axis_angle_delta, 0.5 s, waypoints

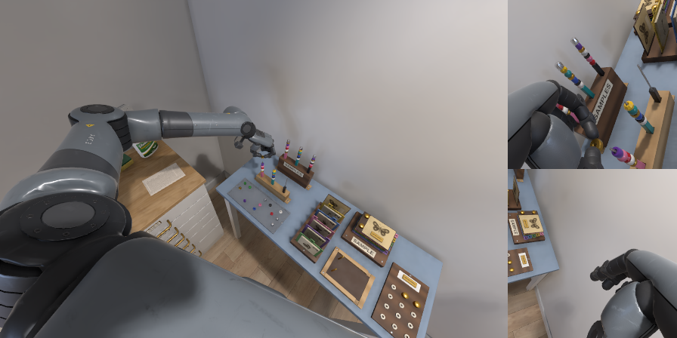R 253 -681 1362, -25 -12 -96, 93 24 -28, 96, tips 17 -13 122, 29 106 123, 6 107 125, -18 107 121. L 600 178 985, 1 1 -100, -49 87 0, 2, tips 17 -32 108, 25 -56 110, 6 -44 65, -13 -42 58. Base. Head 22 53. Camera 118 28 1558, 56 22 -80, 37 -93 0

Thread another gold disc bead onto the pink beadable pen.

right position: 0.1 -0.1 0.0; thumb: 0.0 0.0 0.0; index: 0.0 0.0 0.0; middle: 0.0 0.0 0.0; ring: 0.0 0.0 0.0
left position: -0.7 -0.1 -1.4; gripper: 0.0; thumb: 0.1 -0.4 -0.2; index: 0.0 0.4 -0.2; middle: 0.0 0.0 0.0; ring: 0.0 0.1 0.1
base: 0.0 0.0 0.0
head: -0.1 0.0
